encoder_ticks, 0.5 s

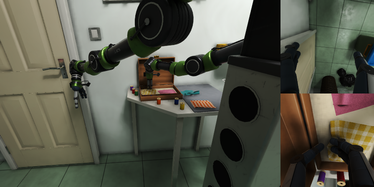R joints -37 57 35 -33 -55 -132, 727 184 816, 13 0 -99, -99 1 -13, 13, tips 0 -16 145, 12 14 147, -12 15 147. L joints 42 64 22 -28 -115 -47, 530 683 818, 0 0 -100, -100 0 0, 126, tips 0 75 145, 12 -74 147, -12 -74 147. Torso joints 494. Base. Camera -313 316 1200, 92 -5 -39, -7 -100 -4
1632,2692,2441,1670,1426,546,13,0,-16,145,12,14,147,-12,15,147,2522,2779,2294,1728,738,1513,126,0,75,145,12,-74,147,-12,-74,147,494,0,0,2048

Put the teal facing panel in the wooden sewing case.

1627,2655,2584,1699,1335,486,14,0,-17,146,12,15,147,-12,15,146,2522,2779,2295,1728,738,1513,126,0,75,145,12,-74,147,-12,-74,147,494,0,0,2048
